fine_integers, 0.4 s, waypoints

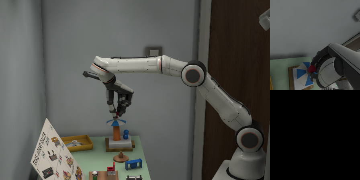R 700 0 933, 0 1 -100, -21 -98 -1, 16, tips 18 47 175, 34 92 178, 8 76 174, -14 61 79, -31 59 72. Camera -198 1708 1581, 41 -87 -26, -90 -43 1
70023,-39,93329,-31159,3233,86,1558,1828,4689,17524,3438,9172,17832,826,7580,17438,-1416,6110,7925,-3099,5908,7201

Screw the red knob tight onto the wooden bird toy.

69781,87,96039,-31151,2473,-84,4092,2037,3144,17635,3435,10281,17836,826,9943,17686,-1416,6010,8125,-3099,5808,7401
